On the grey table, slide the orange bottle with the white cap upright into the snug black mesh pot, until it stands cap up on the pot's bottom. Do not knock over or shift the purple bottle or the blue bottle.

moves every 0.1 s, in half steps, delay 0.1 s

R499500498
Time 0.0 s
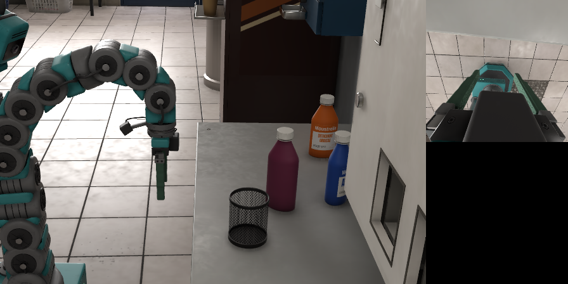C524 R478670559500600500501500400080e417601553

R500492500
R500478500
R508462503502500495500
R520446508503498488500
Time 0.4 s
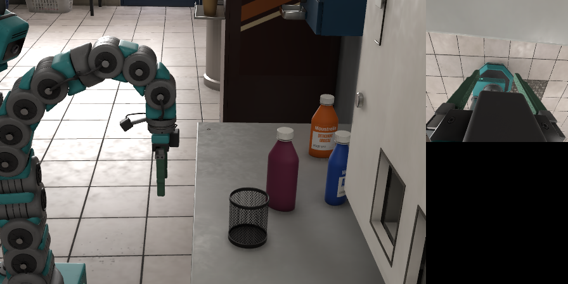C524 R479666560500600500501500400080e418600554

R538436519502496481500
R560432531504494471500
R576434537506494466500
R585440541506494466500
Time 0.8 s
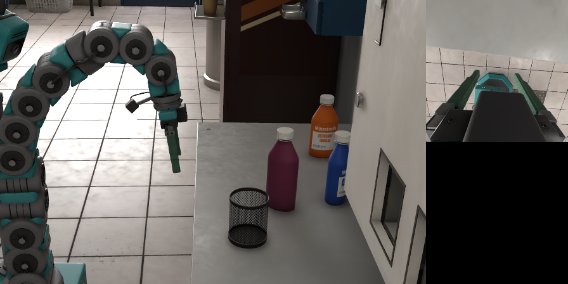C524 R489652565517598503505502400080e418598556

R589450546505494464500
R593458548505492464500
R595460549507492463500
R596462551507494463500
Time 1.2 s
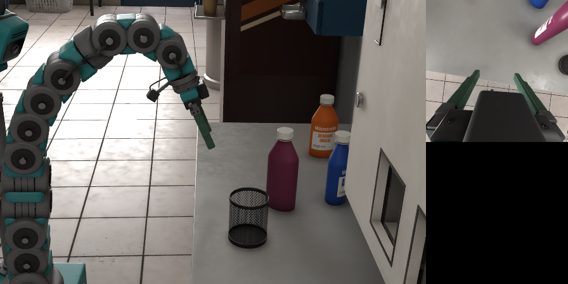C524 R509642575541591507510503401080e423597560

R593466550507494463500
R595468549506494462500
R598470550506494462500
R597474553506492462500
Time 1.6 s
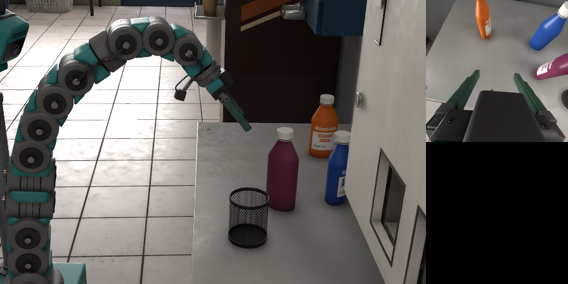C524 R531634586562577513516503401080e429599564

R597476553508492463500
R594476552508494463500
R593480550506494462500
R591482549505492464500
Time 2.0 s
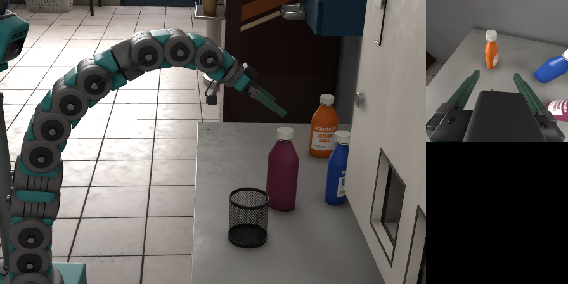C524 R553629598579558519522503402080e437603569

R582484545507494468500
R569488537506496471500
R551490526503496479500
R533494517
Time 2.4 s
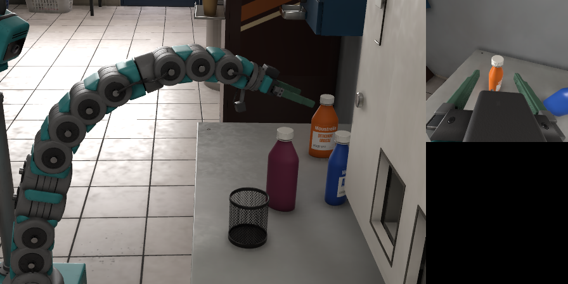C524 R570627608588540524526500403080e448609573

R518496509
R506498504
hold
hold
hold
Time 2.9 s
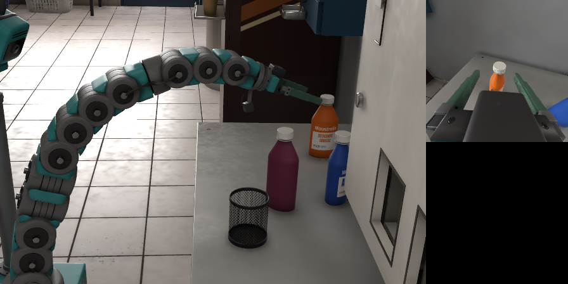C524 R574626610589537525527500404080e452611575

hold
hold
R497498495
hold
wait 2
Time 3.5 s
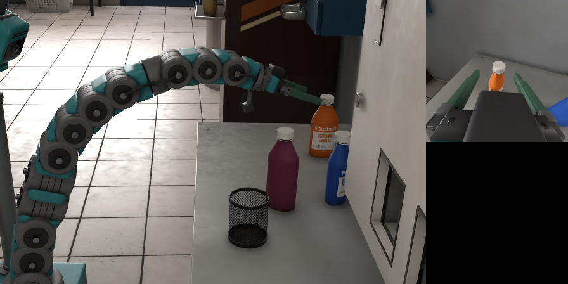C524 R573626609589537525527500404080e452611575

R513502500500500500476
R528506502
R540512505
R546510507
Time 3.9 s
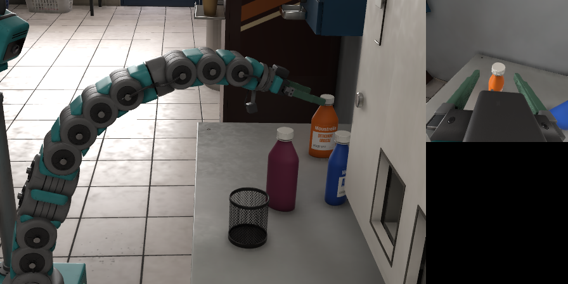C524 R577627610589538525527500404080e455612575

R541512507
R528512507
R511502504
R502500499
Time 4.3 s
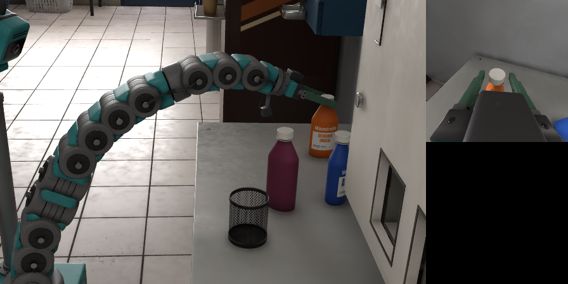C524 R586630611589538525527500404056e464617578

R498498496502500499460
R498498496500500500460
R499498498500500500460
hold
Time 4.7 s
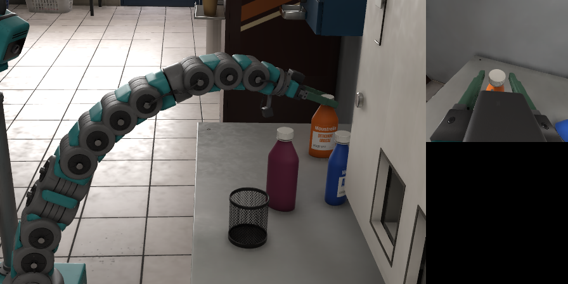C524 R586630611589537525527500404056e465617578

hold
R497500499500500500460
R497500499500500500460
hold
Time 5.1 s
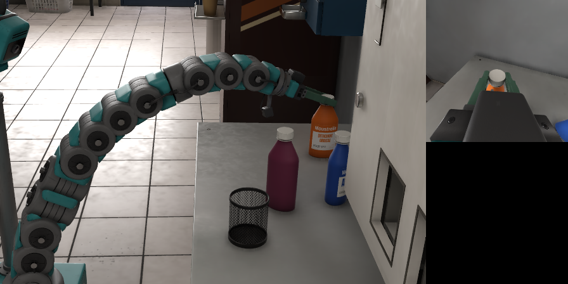C524 R586630612589537525527500404035e465617578

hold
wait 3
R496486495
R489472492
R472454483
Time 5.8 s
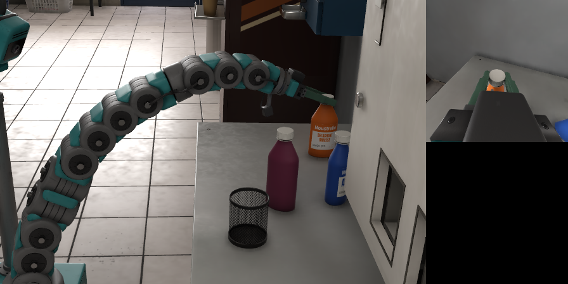C524 R586629611589538525527500404034e465617578

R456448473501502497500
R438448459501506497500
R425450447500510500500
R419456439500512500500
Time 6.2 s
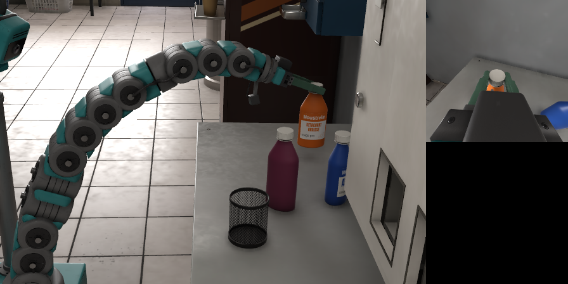C524 R575618604590537522524500403034e456611574

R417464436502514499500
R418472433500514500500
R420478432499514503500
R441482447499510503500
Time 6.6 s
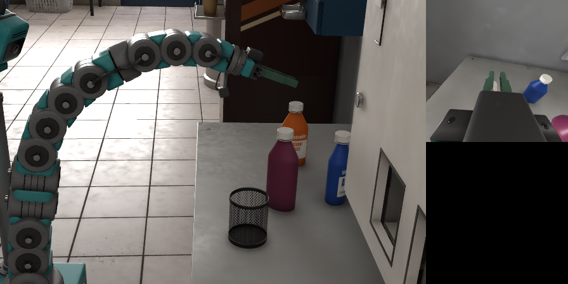C524 R556611591592537513514500401009e436603569

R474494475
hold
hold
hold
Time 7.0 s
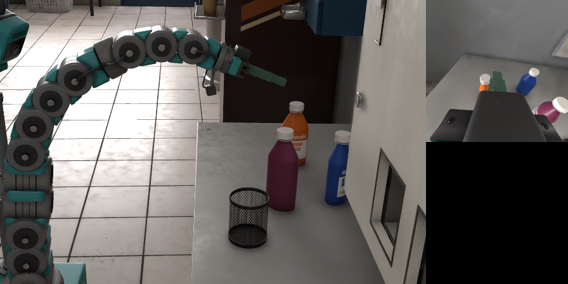C524 R551609586592538510511500401000e428601567

hold
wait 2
R499508503499498503540
R498518510499496507540
R499528516499494512540
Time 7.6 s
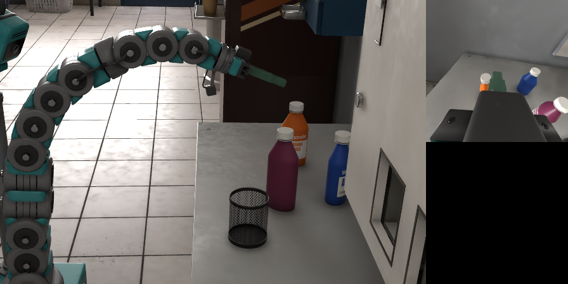C524 R551611587591539511512500401000e428601567

R498536519497492517540
R499538521496490520540
R500536522498490519540
R502524517498492514540
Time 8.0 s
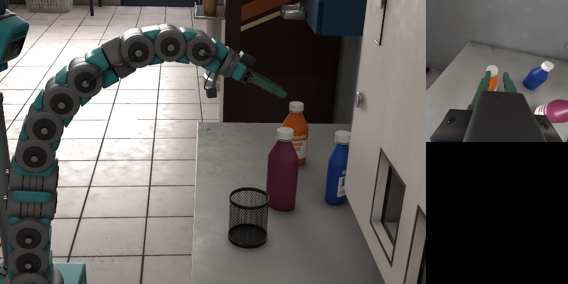C524 R551619591585551516518500402033e433602567

R499516512498496510540
R498506505499498503534
hold
hold
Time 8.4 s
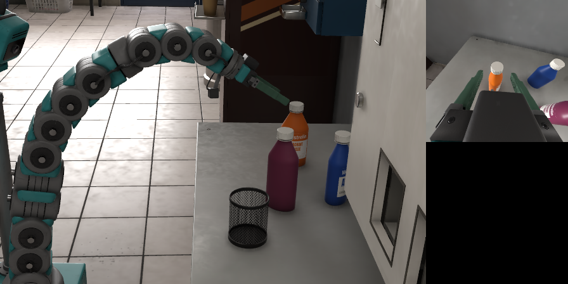C524 R551622594581556517521500402069e437602568

hold
R506504499500500500476
R516510501
R527518505
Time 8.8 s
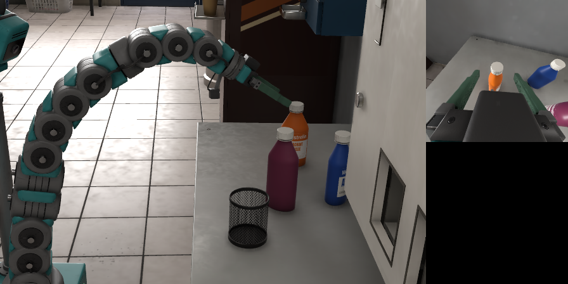C524 R553623594581556518521500402080e438603568

R534524506502502499500
R537524507
R532520507
R524516504
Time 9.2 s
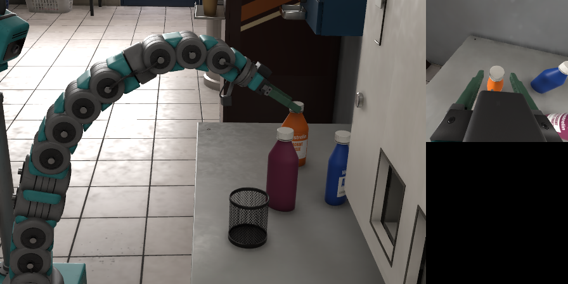C524 R561628596581556517521500402057e444605570

R516512501
R507506501
hold
R497500499500500500460
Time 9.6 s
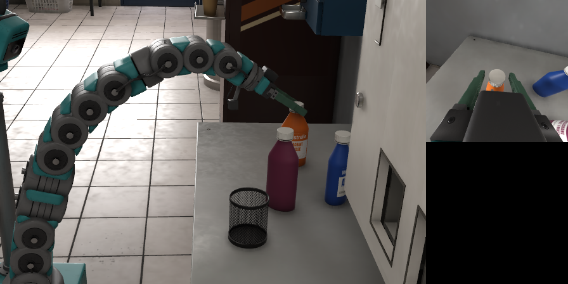C524 R564630597581556517521500402056e448607571

R498500496500500500460
R498500496500500500460
hold
hold
R499498498500500500460
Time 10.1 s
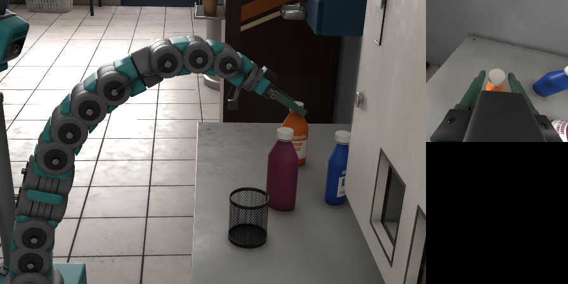C524 R564630596581556517521500402048e448607571

R499498498500500500461
hold
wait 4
R496486497
R491472495
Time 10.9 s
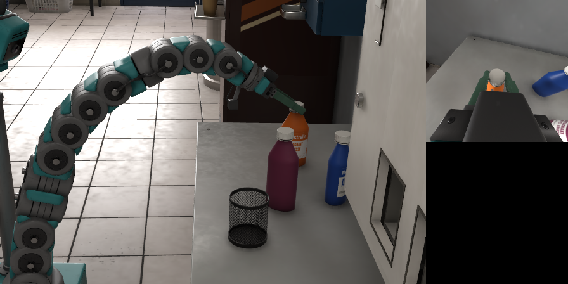C524 R564630596581556517521500402034e448607571

R478456491
R463446484
R445440474501506497500
R431444464501510497500
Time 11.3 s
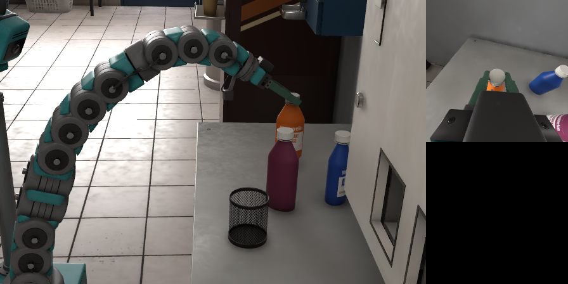C524 R559622595581557517521500402034e446605570

R421452456502512499500
R421456447502512499500
R424462439499514498500
R425464432499514498500
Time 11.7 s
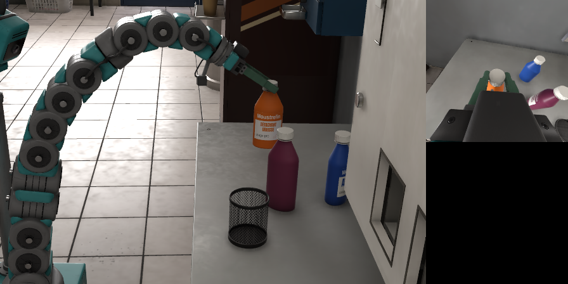C524 R543612586582556511512501401034e431599567

R429470428500512500500
R436472420502512499500
R444476412500514500500
R454480407500514500500
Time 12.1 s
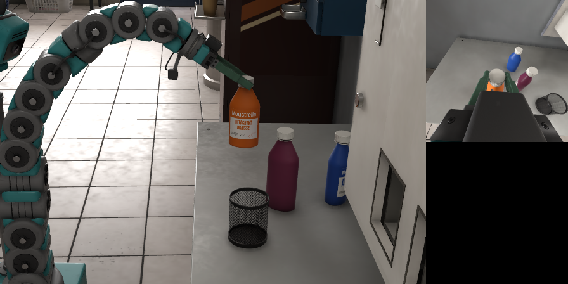C524 R528606570583556502503500400034e415596561

R465482401501514497500
R474484397501512497500
R487486395499512498500
R500490395500514500500
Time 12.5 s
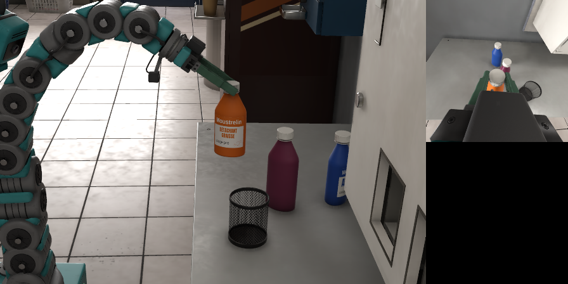C524 R520603549583556494493500400034e409595553

R509496395500514500500
R516500396499512498500
R522500400499512498500
R527500409500512500500
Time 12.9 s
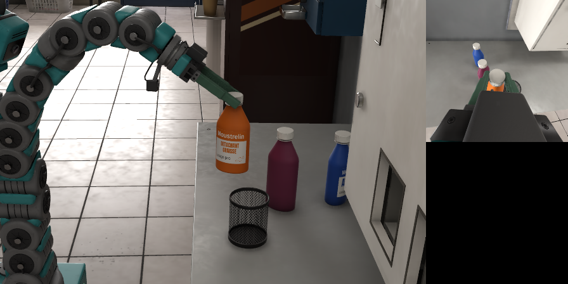C524 R522602526582556487484500401034e413596545

R528502422502512499500
R525500437501510497500
R517500456
R513502472
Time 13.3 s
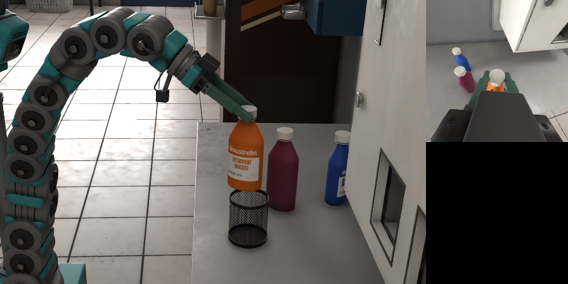C524 R528602509580556480476500403034e423598538

R504498485499500498500
hold
hold
hold
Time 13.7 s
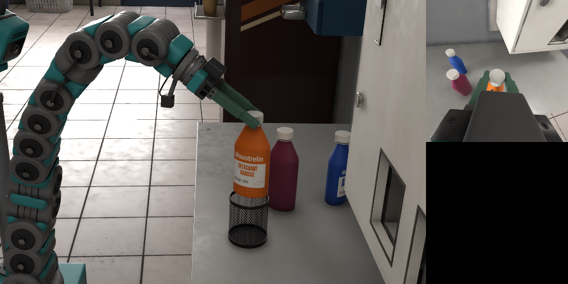C524 R530603506580556480475500403034e426599537

hold
R497502499
R497506499
R497508499
R497510499
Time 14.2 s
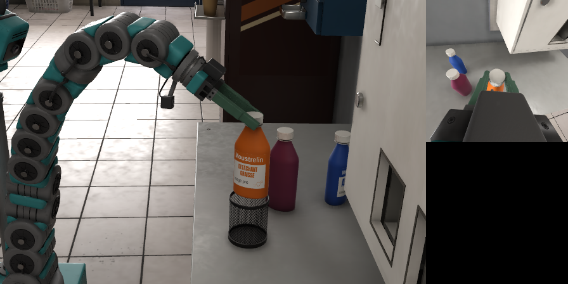C524 R530604506580556480475500403034e425599537

R497510499
R496508497
R496506497
R499504498
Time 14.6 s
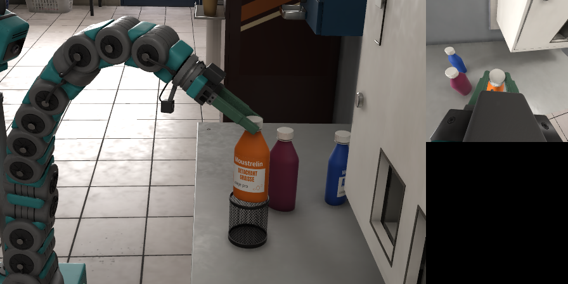C524 R529606506580556480475500403034e423599536

R499502498
R498504496
R496504497
R497504499
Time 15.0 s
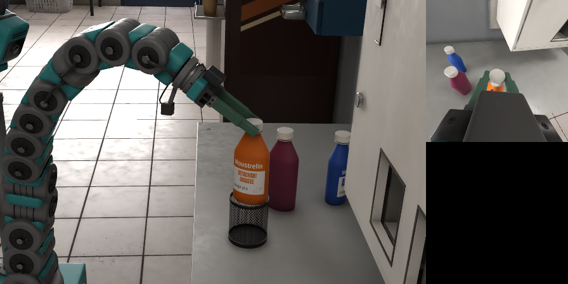C524 R529607506580556480475500403034e423599536

R497504499
R497504499
R496502497
hold
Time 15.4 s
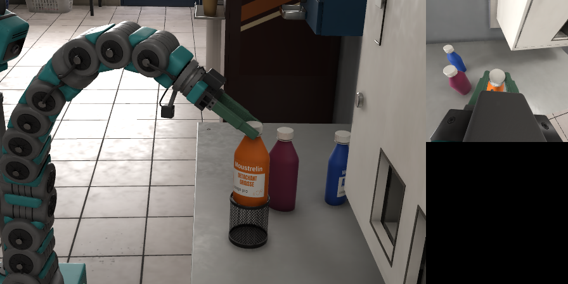C524 R530609506580556480475500403034e422599536

hold
hold
R499508498
R499520498
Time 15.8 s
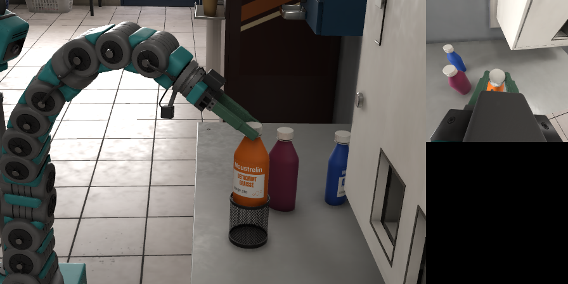C524 R530609506580556480475500403034e422599536

R496530497
R496534500
R496536500
R497538499
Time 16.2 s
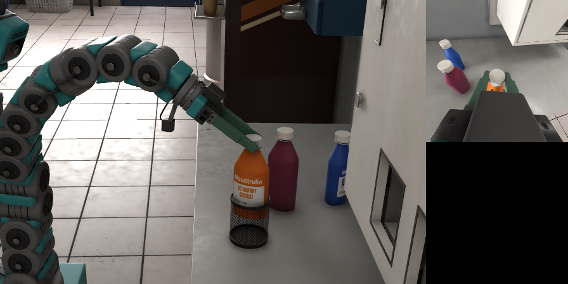C524 R530616506581555479475500403034e418600535

R498538496
R496536497
R497532499
R496526500
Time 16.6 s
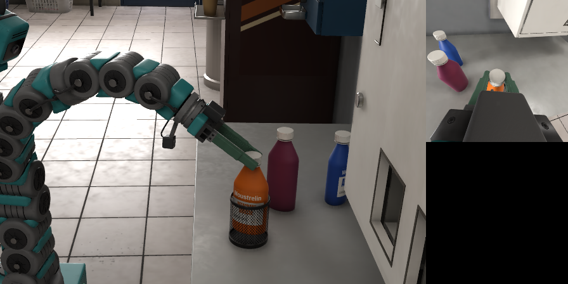C524 R530625506581556480475500403034e416602535

R496520500
R496510497
R498502496
hold
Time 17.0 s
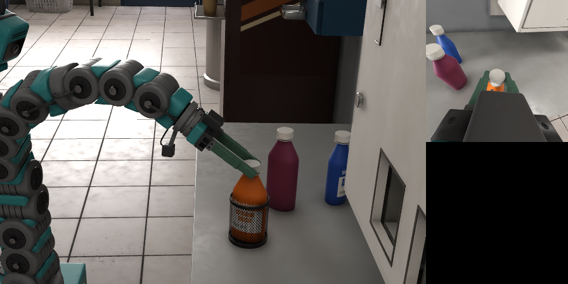C524 R530629506581556480476500403034e414603534

hold
R497498499
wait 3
R498500496500500500514
hold
hold
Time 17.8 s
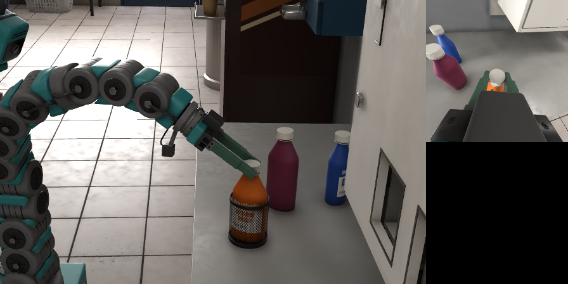C524 R530629506580556480476500403034e414603534

hold
hold
hold
R496498500500500500532
